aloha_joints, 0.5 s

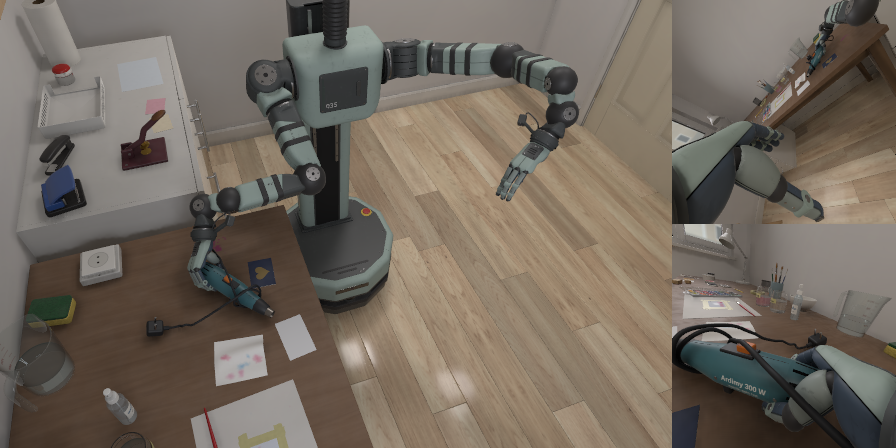R joints 56 -15 -97 108 -25 80 131, 492 -468 21, 55 32 -77, 59 -80 8, 22, tips 12 17 102, 18 54 105, 7 47 103, -10 47 100. L joints 108 49 88 60 71 -40 -131, 581 281 214, 10 -15 -98, -42 89 -18, 81, tips 13 11 103, 18 -89 104, 3 -90 105, -11 -90 102. Torso joints 623. Camera 1254 -400 1025, -64 21 -74, 32 95 0
[1.881, 0.857, 1.534, 1.053, 1.231, -0.693, -2.282, 1.00, 0.013, 0.011, 0.103, 0.018, -0.089, 0.104, 0.003, -0.090, 0.105, -0.011, -0.090, 0.102, 0.972, -0.264, -1.700, 1.892, -0.436, 1.391, 2.282, 0.27, 0.012, 0.017, 0.102, 0.018, 0.054, 0.105, 0.007, 0.047, 0.103, -0.010, 0.047, 0.100, 0.623]

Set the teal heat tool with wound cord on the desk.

[1.881, 0.854, 1.533, 1.051, 1.231, -0.693, -2.283, 1.00, 0.013, 0.011, 0.104, 0.018, -0.089, 0.104, 0.003, -0.089, 0.105, -0.011, -0.090, 0.102, 0.967, -0.277, -1.701, 1.908, -0.438, 1.394, 2.279, 0.33, 0.012, 0.020, 0.104, 0.018, 0.059, 0.105, 0.004, 0.059, 0.105, -0.010, 0.060, 0.102, 0.623]
